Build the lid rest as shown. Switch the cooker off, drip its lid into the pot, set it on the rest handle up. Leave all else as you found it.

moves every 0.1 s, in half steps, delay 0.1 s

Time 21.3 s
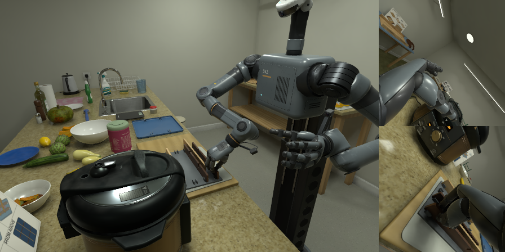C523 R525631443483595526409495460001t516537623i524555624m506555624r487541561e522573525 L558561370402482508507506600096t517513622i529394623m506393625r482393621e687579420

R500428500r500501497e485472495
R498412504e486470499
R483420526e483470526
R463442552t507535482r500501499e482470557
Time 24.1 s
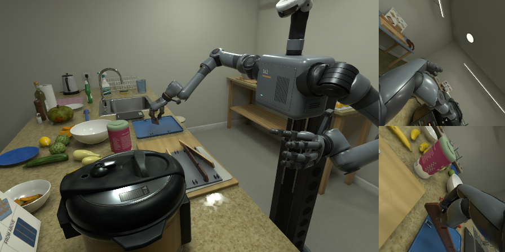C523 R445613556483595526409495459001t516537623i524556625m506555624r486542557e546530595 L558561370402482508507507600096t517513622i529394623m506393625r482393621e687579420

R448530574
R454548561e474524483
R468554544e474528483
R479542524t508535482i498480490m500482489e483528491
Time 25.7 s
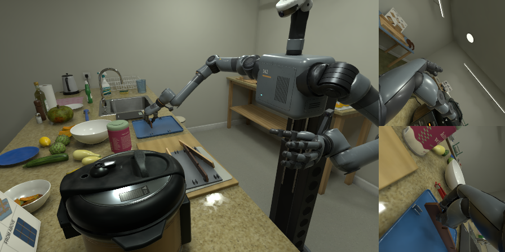C523 R434625571480591536409496459001t517537623i524556625m506554624r486542557e540539591 L558561370402482508507507600096t517513622i529394623m506393625r482393621e687579420

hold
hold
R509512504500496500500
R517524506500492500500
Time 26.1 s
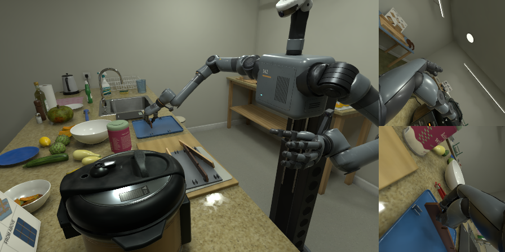C523 R434626570479591536409496459001t517537623i524556625m506554624r486542557e540539591 L558560370402482508507507600096t517513622i529394623m506393625r482393621e687579420

R521530509500490500500
R518530508499492503500
R512530505
R505532501500498500500
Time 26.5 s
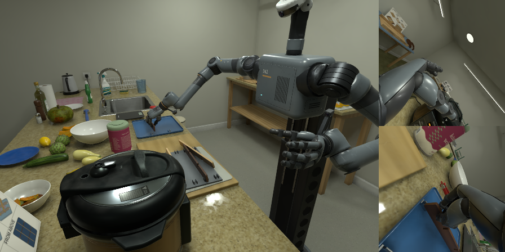C523 R438632572476591535412495453001t517537623i524556625m506554624r486542557e542542593 L558560370402482508507507600096t517513622i529394623m506393625r482393621e687579420

R500524500t507535482i498479490m500484490
R499518498
R500514500
R501512502
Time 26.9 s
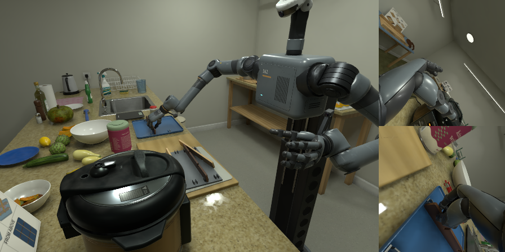C523 R438637572476590535412495453001t517537623i524556625m506554623r486542557e542546592 L557561370402482508507506600096t517513622i529394623m506393625r482393621e687579420

R501508502
hold
Rm500485492
hold
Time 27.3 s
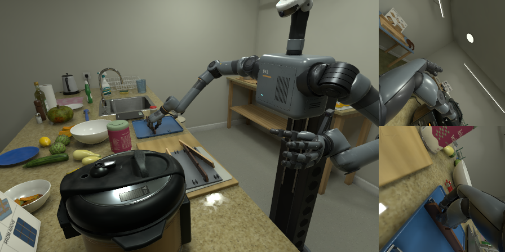C523 R439638572476590535412495453001t517537623i524556625m506554623r486542557e542548592 L558561370402482508507506600096t517513622i529394623m506393625r482393621e687579420

Rt505527488i499484493m500488494
R500502500t502510497i500494498m500496498
Rt500499500i500501500m500501500
Rt500499500i500501500
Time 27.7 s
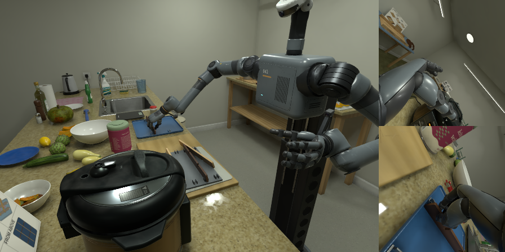C523 R439638572476590535412495453004t517536623i524557625m506555623r486542557e542547592 L558561370402482508507506600096t517513622i529394623m506393625r482393621e687579420

Rt500499500i500502500m500501500
R500500500t500499500i500502500m500502500
Rt500495500i501506500m500506500r500499501
Rt500491500i501508500m500511501r500499505
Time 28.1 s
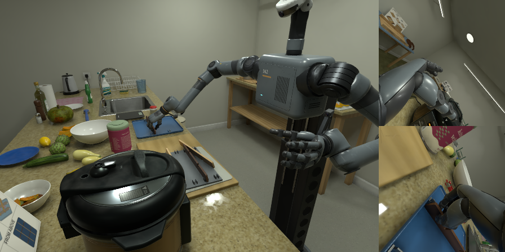C523 R439638572476591535412495453008t517534623i525559625m506557623r486542557e542547592 L558561370402482508507507600096t517513622i529394623m506393625r482393621e687579420

Rt500493500m500508501r500498506
Rt500497500r500499506
Rr500499505
hold
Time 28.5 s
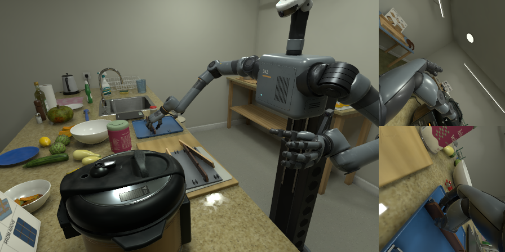C523 R439638572476591535412495453023t516527623i525567625m506566624r487540564e542547592 L558560370402482508507506600096t517513622i529394623m506393625r482393621e687579420

Rr500500502
hold
R500496500
R499482505
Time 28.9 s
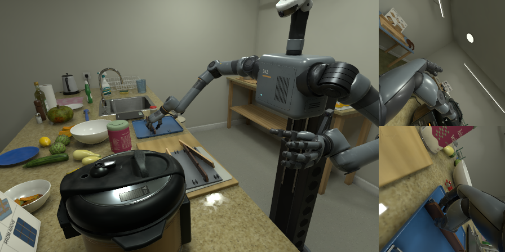C523 R439638572476591535412495453023t516527623i525567625m506566624r487540567e542547592 L558560370402482508507506600096t517513622i529394623m506393625r482393621e687579420

R495468512
R487472529500502500500
R480488546
R476496555502504499500
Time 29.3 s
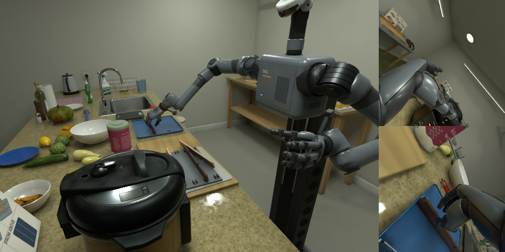C523 R437633576476591535412495453023t516527623i525567625m506566624r487540567e542544593 L558561370402482508507506600096t517513622i529394623m506393625r482393621e687579420

R475500556502504499500
R474500554500504500500
R475500553500504500500
R478502554
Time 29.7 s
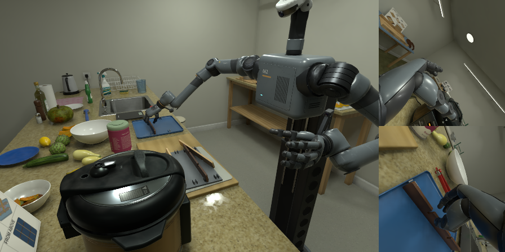C523 R431633589478591536410496456023t517527623i525567625m506566624r487540567e540544591 L557560370402482508507507600096t517513622i529394623m506393625r482393621e687579420

R479508551502502499500
R484516537
R489522520501502502500
R494524510
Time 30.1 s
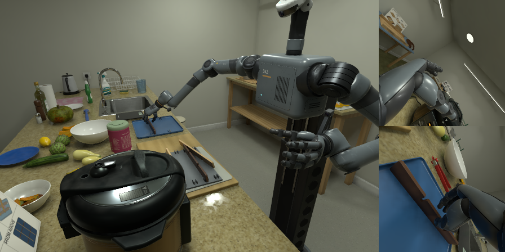C523 R427636599479591537410496457023t517527623i525567625m506566624r487540567e534546585 L557561370402482508507506600096t517513622i529394623m506393625r482393621e687579420

R500522504
R500514500
hold
hold
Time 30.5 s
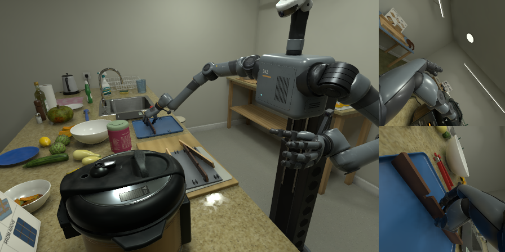C523 R427640599479590537410496457023t517527623i525567625m506566624r487540567e534550585 L558560370402482508507507600096t517513622i529394623m506393625r482393621e687579420

hold
Rt500505500i499493499m500495500
hold
Rm500495500
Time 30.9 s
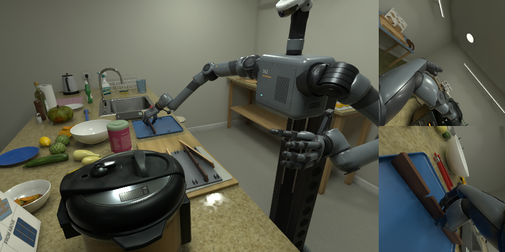C523 R427640599479590537410496457015t517530623i525562624m506563625r487540567e534550584 L558560370402482508507507600096t517513622i529394623m506393625r482393621e687579420

Rt500504500i500496500m500495500
Rt500504500i500497500m500495500
Rt500504500i500496500m500495500
Rt500504500i500496500m500495500
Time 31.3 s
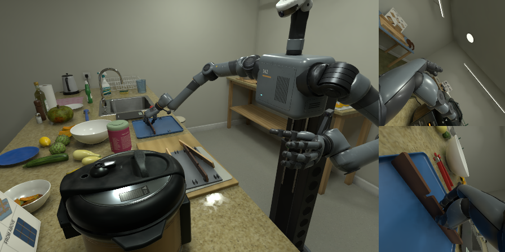C523 R427640599479590537410496457007t517534624i524558624m506558625r487540567e534550584 L558561370402482508507507600096t517513622i529394623m506393625r482393621e687579420

Rt500499500i500496500m500497500
Rt501505499i500499500m500498499
Rt502514495i500496498m500496497r500500498
Rt502522492i499493496m500493495r500500497
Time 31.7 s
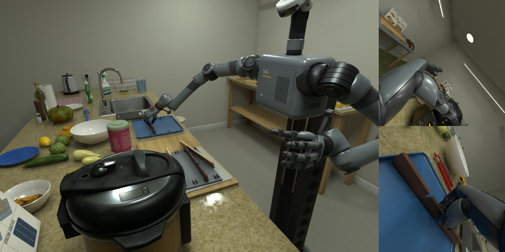C523 R427640599479590537410496457005t517534624i524556625m506555625r487540567e534550585 L558561370402482508507506600096t517513622i529394623m506393625r482393621e687579420

Rt502521492i499491496m500491495r500500497
Ri499490496r500500497
Rm500490496r500500497
Rr500500497
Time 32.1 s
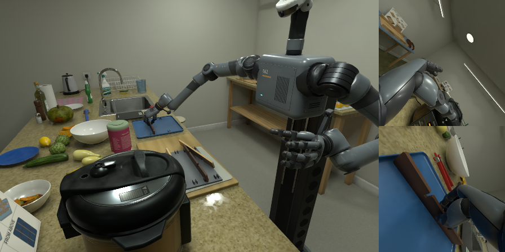C523 R427640599479590537410496457002t517537623i524556624m506555624r487540562e534550584 L558560370402482508507507600096t517513622i529394623m506393625r482393621e687579420

Rr500500497
R500492500
R500480500r500501497
R499468498
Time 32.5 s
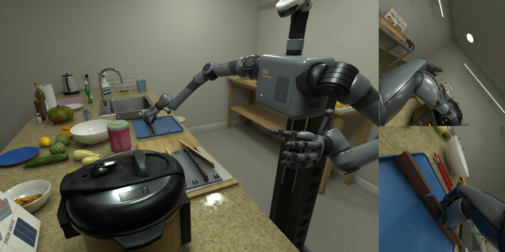C523 R427639599479590537410496457002t517537623i524556624m506555625r487540559e534549585 L557561370402482508507507600096t517513622i529394623m506393625r482393621e687579420

R498462497
R492468493501502497500r500501499
R481482490500504496500
R480490489
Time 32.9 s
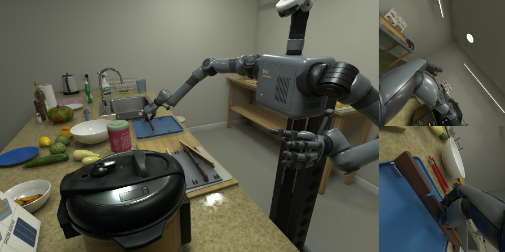C523 R426632598480591537409497458002t517537623i524556624m506555625r487542557e533542585 L558560370402482508507507600096t517513622i529394623m506393625r482393621e687579420

R488494495502502499500
hold
hold
hold
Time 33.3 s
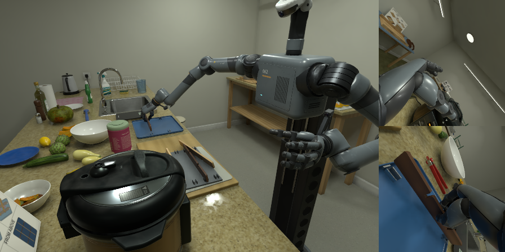C523 R423631597481591538409498459002t517537623i524556624m506555625r487542557e529540581 L557561370402482508507506600096t517513622i529394623m506393625r482393621e687579420

hold
R498500497
R498504497501496502500
R501508497502492503500
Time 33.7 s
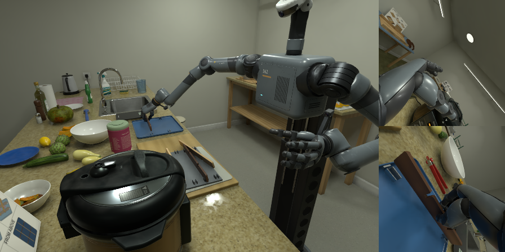C523 R423632597480590538409498458002t517537623i524556624m506555625r487542557e529541581 L557561370402482508507506600096t517513622i529394623m506393625r482393621e687579420

R502510503
R502508503
R500510500
R499512498
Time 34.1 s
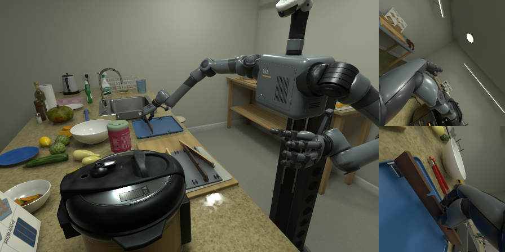C523 R424633597479590538410497456002t517537623i524556624m506555625r487542557e530543582 L558560370402482508507507600096t517513622i529394623m506393625r482393621e687579420

R499510498
R500510500
R501508502497500499500
R501506502
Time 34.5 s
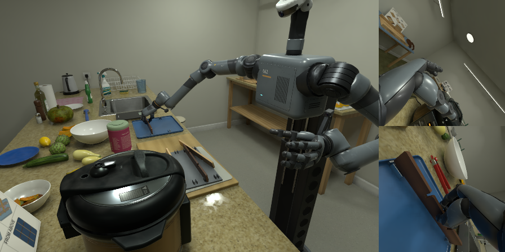C523 R423636597479590537410497456002t517537623i524556624m506555625r487542557e529546580 L558560370402482508507507600096t517513622i529394623m506393625r482393621e687579420

R500504500497500499500
R500506500497500499500
R498502504497500499500
R497502506
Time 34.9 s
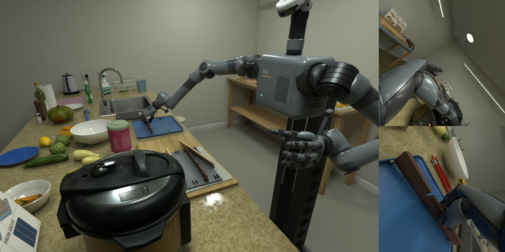C523 R423637598479591535410497456002t517537623i524556624m506555625r487542557e528546578 L558561370402482508507506600096t517513622i529394623m506393625r482393621e687579420

R498504504
R500506500
R502508499503500501500
R502508499
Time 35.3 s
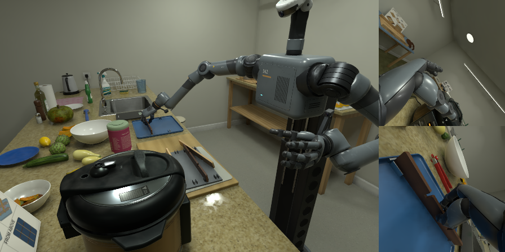C523 R423639598479591536410497456002t517537623i524556624m506555625r487542557e527547577 L558561370402482508507506600096t517513622i529394623m506393625r482393621e687579420

R502508499503500501500
R501508497504500502500
hold
hold
